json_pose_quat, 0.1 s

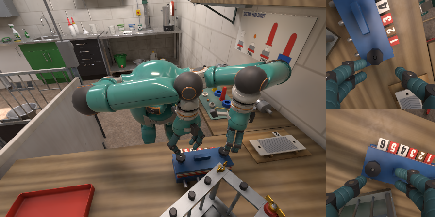R 485 52 143, 0 2 -100, -33 94 2, 46, tips 0 -32 145, 12 31 146, -12 31 146. L 482 212 139, -1 -1 -100, -91 42 0, 46, tips 0 32 146, 12 -31 147, -12 -31 147. Base. Camera 797 -46 552, -80 8 -60, 13 99 -5
{"right": {"position": [0.485, 0.052, 0.143], "rotation": [0.000, -0.169, 0.986, 0.008], "gripper": 0.046, "thumb": [0.000, -0.032, 0.145], "index": [0.012, 0.031, 0.146], "middle": [-0.012, 0.031, 0.146]}, "left": {"position": [0.482, 0.212, 0.139], "rotation": [0.004, 0.541, -0.841, 0.000], "gripper": 0.046, "thumb": [0.000, 0.032, 0.146], "index": [0.012, -0.031, 0.147], "middle": [-0.012, -0.031, 0.147]}, "base": [0.000, 0.000, 0.000]}

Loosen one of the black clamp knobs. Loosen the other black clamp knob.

{"right": {"position": [0.485, 0.051, 0.140]}, "left": {"position": [0.482, 0.211, 0.137], "rotation": [0.004, 0.539, -0.842, 0.001], "gripper": 0.045, "index": [0.012, -0.030, 0.147], "middle": [-0.012, -0.030, 0.147]}}
